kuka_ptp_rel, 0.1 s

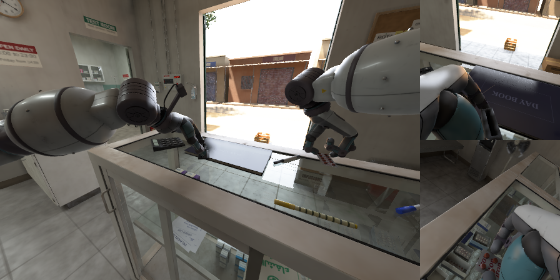R joints 155 18 -111 83 -88 107 -43, 828 -75 54, 7 4 -100, 17 -98 -3, 19, tips 24 30 134, 26 84 136, 8 54 83. L joints 134 83 -75 135 71 -72 100, 639 299 73, 30 -50 -81, -84 -54 2, 30, tips 21 -22 153, 22 -92 154, 8 -54 83. Torso joints 282. Camera 258 47 277, 81 47 -36, 50 -86 0

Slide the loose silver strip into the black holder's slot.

R: PTP_REL {A1 0.64, A2 0.54, A3 1.12, A4 2.53, A5 -1.26, A6 -1.98, A7 2.31}
R: GRIP(3.6)
L: PTP_REL {A1 -0.49, A2 -0.19, A3 0.19, A4 -1.93, A5 2.63, A6 2.46, A7 -4.72}
L: GRIP(15.0)
